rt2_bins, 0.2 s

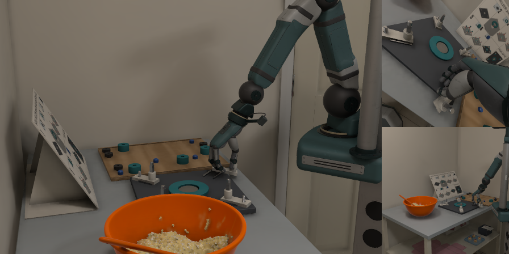R 319 292 52, -11 -11 -99, 68 71 -16, 14, tips 15 32 124, 24 62 125, 6 62 125. Base. Camera -313 1590 606, 48 -83 -28, -86 -50 0

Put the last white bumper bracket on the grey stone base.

0 124 124 128 128 128 128 195 128 126 128 128 131 128 128 130 128 128 128 128
